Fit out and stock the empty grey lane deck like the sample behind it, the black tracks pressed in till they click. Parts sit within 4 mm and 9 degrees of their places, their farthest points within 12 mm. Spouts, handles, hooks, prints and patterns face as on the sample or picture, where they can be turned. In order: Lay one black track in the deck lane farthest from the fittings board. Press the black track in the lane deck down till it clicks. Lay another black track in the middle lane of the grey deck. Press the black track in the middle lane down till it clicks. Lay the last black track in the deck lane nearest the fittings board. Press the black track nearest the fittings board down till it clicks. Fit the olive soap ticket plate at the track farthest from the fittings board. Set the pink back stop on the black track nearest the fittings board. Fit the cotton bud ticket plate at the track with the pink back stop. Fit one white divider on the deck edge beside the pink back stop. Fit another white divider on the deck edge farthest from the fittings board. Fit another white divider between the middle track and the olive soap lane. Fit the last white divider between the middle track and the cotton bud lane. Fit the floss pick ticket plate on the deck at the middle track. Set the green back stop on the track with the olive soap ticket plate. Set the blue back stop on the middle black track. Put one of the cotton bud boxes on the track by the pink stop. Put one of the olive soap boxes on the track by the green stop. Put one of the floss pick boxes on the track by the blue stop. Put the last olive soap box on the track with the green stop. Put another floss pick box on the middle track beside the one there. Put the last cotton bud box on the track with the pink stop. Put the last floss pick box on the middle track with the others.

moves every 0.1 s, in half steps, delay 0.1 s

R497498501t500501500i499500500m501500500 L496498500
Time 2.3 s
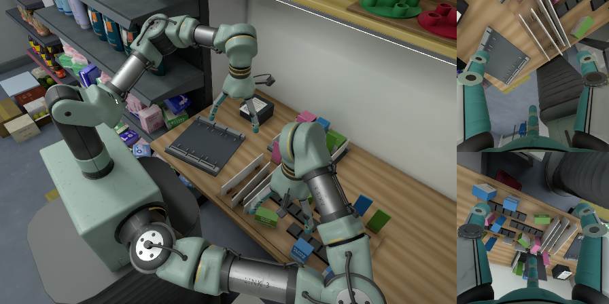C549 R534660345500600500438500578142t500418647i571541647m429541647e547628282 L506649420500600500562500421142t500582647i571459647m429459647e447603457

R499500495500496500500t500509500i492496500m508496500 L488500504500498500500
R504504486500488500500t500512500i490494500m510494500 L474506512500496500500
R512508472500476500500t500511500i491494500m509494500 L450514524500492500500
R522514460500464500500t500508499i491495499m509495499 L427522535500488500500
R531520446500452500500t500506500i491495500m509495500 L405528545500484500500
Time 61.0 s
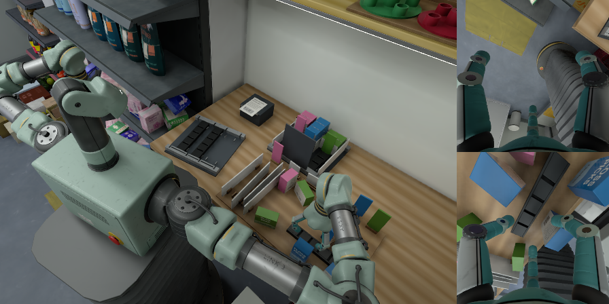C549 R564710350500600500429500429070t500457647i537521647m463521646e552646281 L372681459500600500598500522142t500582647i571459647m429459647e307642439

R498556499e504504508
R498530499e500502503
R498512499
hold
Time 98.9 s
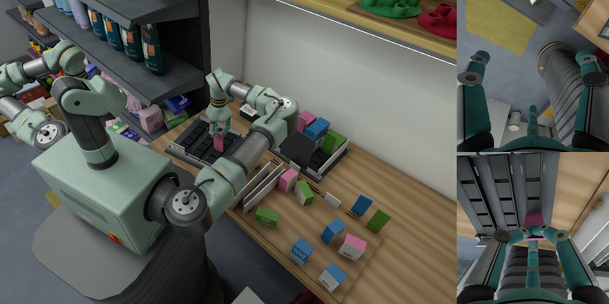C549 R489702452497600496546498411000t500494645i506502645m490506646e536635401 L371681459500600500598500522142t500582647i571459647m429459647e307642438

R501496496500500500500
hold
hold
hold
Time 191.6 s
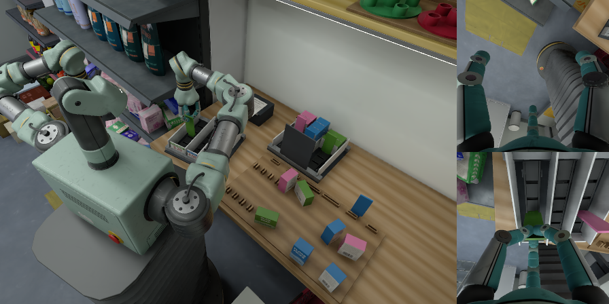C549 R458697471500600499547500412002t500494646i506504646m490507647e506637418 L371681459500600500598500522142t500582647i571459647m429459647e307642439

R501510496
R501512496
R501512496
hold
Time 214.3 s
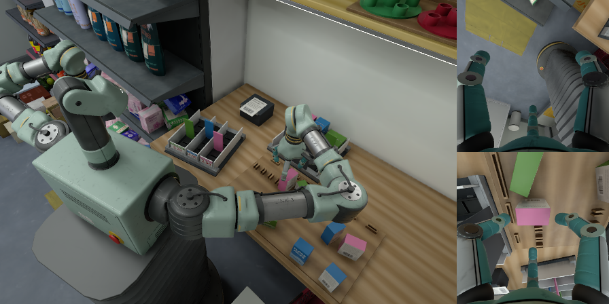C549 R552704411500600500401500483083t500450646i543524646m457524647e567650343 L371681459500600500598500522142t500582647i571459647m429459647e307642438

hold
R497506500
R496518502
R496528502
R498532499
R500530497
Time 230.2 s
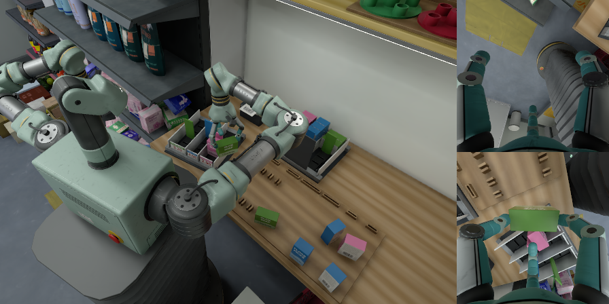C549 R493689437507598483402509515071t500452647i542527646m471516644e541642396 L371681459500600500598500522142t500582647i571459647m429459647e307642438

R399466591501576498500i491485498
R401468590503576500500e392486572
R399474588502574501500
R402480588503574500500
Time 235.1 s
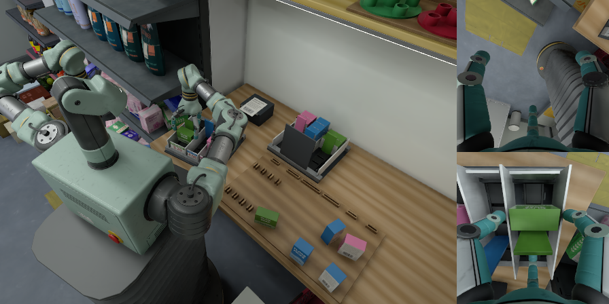C549 R458712470492599485450509586101t500442647i553531647m451528646e501660419 L371681459500600500598500522142t500582647i571459647m429459647e307642438

R507412491
R519396477
R533394455501502498500
R556416427501504498500e586466469
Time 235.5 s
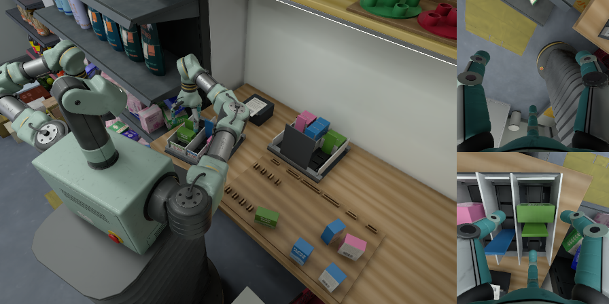C549 R459700469492599485450509586099t500442647i550529647m451528646e503652419 L371681459500600500598500522142t500582647i571459647m429459647e307642438

R575444406501508498500e606494454 Le502502504
R586474392501508498500
R588492389501508498500
R588502386501508498500
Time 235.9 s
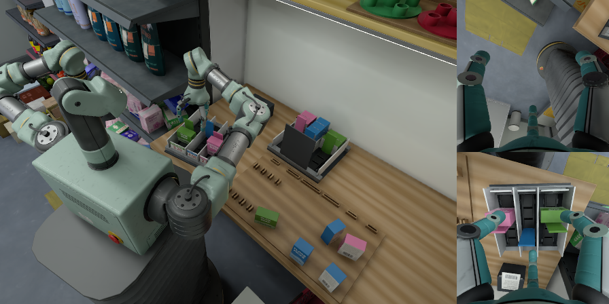C549 R470689456493599487453508588099t500442647i550529647m451528646e519648413 L371681459500600500598500522142t500582647i571459647m429459647e307643439

R588508386501508498500
R588506386502508497500
R588506386502508497500
R588506386501508498500
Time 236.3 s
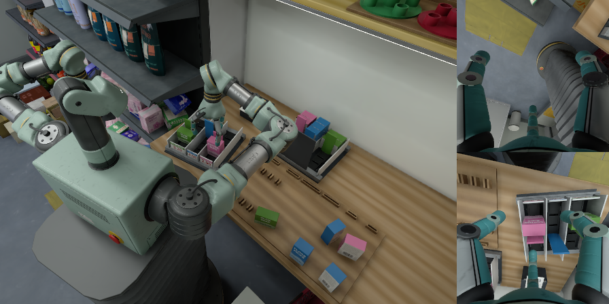C549 R484690438493599489458507590099t500442647i550529647m451528646e538653399 L371681459500600500598500522142t500582647i571459647m429459647e307643438

R590506387501508498500
R590506387501508498500
R590504387501508496500
R588504386501508496500
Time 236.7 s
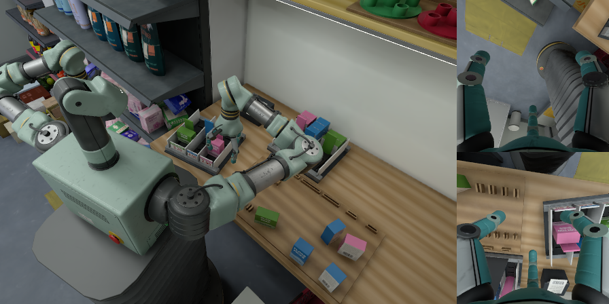C549 R499691419494599491462506592099t500442647i550529647m451528646e553656381 L371681459500600500598500522142t500582647i571459647m429459647e307643438

R588504386502508497500
R588506386501508498500
R590506387501508498500
R590506387501508498500
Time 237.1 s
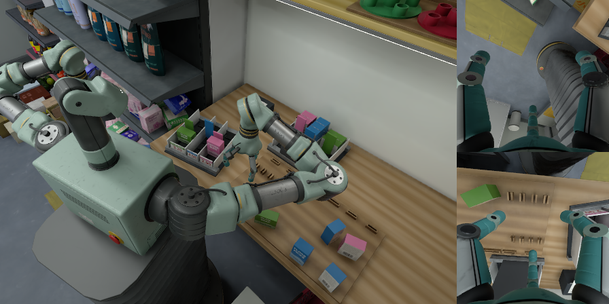C549 R514692401495600493467505594099t500442647i550529647m451528646e563656358 L371681459500600500598500522142t500582647i571459647m429459647e307643438

R587504388502508497500
R587504388502508497500
R587504388502508497500
R587506388502508497500
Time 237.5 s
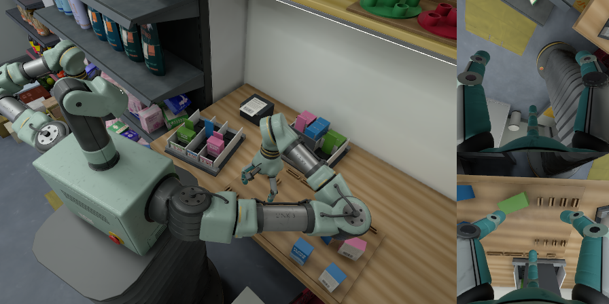C549 R529693383496600495471504596099t500442647i550529647m451528646e567654329 L371681459500600500598500522142t500582647i571459647m429459647e307643438

R587506388502508497500
R587506388502508497500
R588504389502508497500
R588504389502508497500
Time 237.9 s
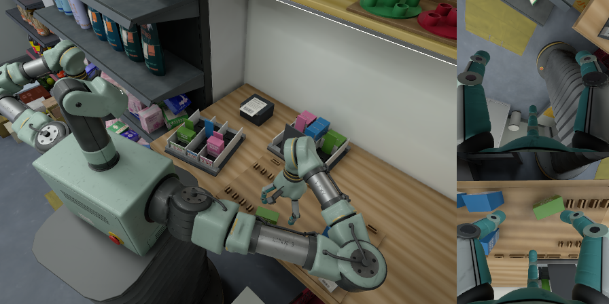C549 R543695364497600496475503597099t500442647i550529647m451528646e562647299 L372681459500600500598500522142t500582647i571459647m429459647e307643438

R587504388502508497500
R587504388502508497500
R587504388502508497500
R586504389502508497500
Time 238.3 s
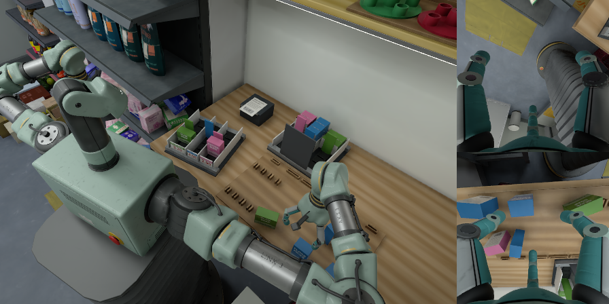C549 R558696346498600498480501598099t500442647i550529647m451528646e549637278 L372681459500600500598500522142t500582647i571459647m429459647e307642439

R583506392502508497500
R573512405501506496500
R561518420501506496500e473494476
R539526447
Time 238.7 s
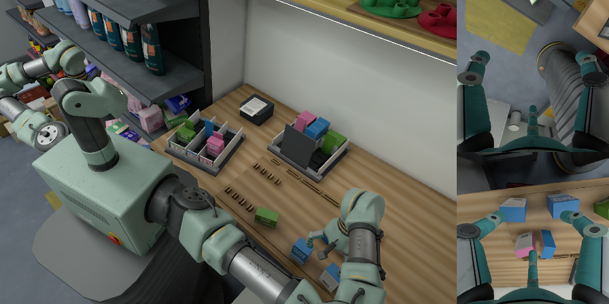C549 R573697329499600500484500599099t500442647i550529647m451528646e539630267 L372681459500600500598500522142t500582647i571459647m429459647e307642439

R521528471
R507522488
hold
hold
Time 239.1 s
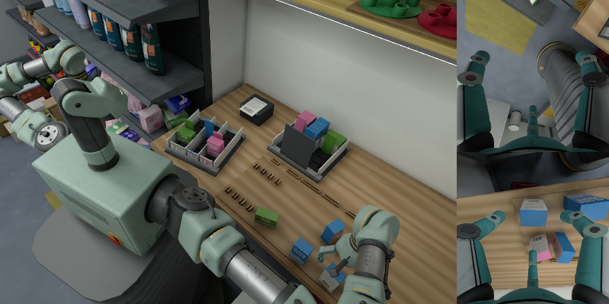C549 R578702322500600500486500599099t500442647i550529647m451528646e537631265 L372681459500600500598500522142t500582647i571459647m429459647e308642439

hold
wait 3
R497498500
R496498502
hold
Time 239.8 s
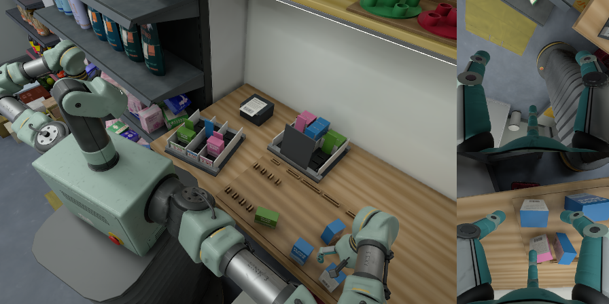C549 R578703322501600500486500599099t500442647i550529647m451528646e537631265 L372681459500600500598500522142t500582647i571459647m429459647e308642439

hold
hold
R502506501502502501500t500503500i497498500m504498500
R503516502502504501500t500511500i490494500m511494500
R504528501t500511500m511494500
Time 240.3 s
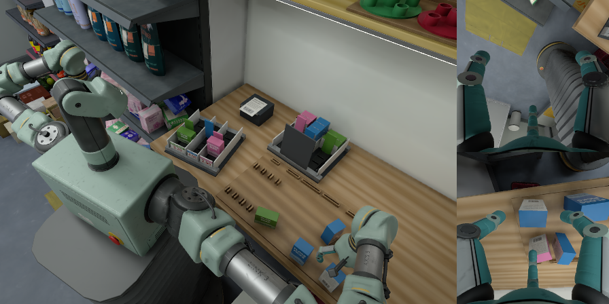C549 R578703322501600500486500599098t500443647i550529647m451528646e538631266 L372681459500600500598500522142t500582647i571459647m429459647e307642439

R502532501t500509500i491495500m504497500
R498532499t500503500i496498500m503498500
R498524499500500500500t500500499i499499500
R498514499t500504499i495497499m507496499
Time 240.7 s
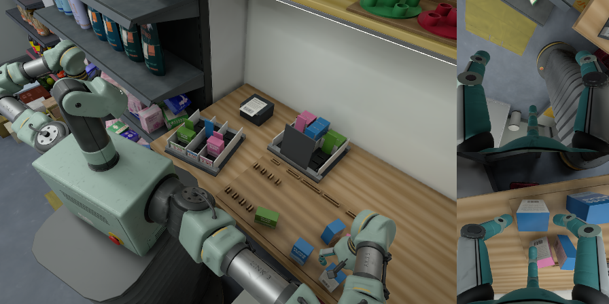C549 R578708323500600500488500599076t500454647i539523647m460523646e539633266 L372681459500600500598500522142t500582647i571459647m429459647e307642439

R498506499t500503500i498499500m501499500
Rt500504500i495497499m504498500
Rt500500501i501501500m498501500
Rt500499500
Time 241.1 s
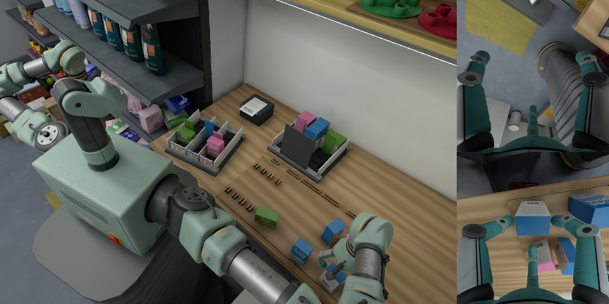C549 R578710323500600500488500599067t500457646i536520646m464521646e539633267 L372681459500600500598500522142t500582647i571459647m429459647e307642439

Rm498501500
Rt500509500i492495500m508496500
Rt500512500i490494500m510494500
Rt500512500i490494500m510494500
Rt500499500i501500500m510494500
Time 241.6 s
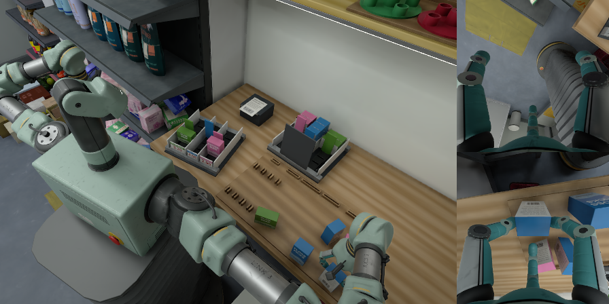C549 R578710323500600500488500599056t500464647i531519647m470517646e539633267 L372681459500600500598500522142t500582647i571459647m429459647e307642439

Rt500503499i496496499m501499500
Rt500507498i492493497m503498498
Rt500511497i488491496m505497497
hold
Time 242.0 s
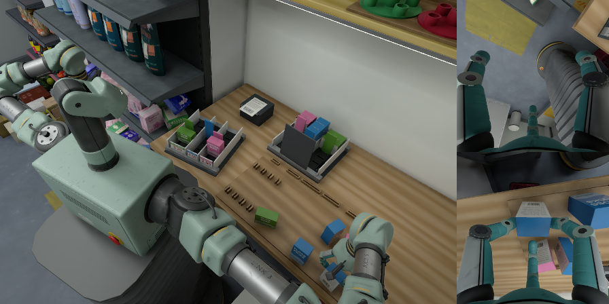C549 R578710323500600500488500599050t500465647i530519647m475514645e539633267 L372681459500600500598500522142t500582647i571459647m429459647e307642439

R498488499t500511497i489489496m505497498
R498472499
R498448499
R498424499
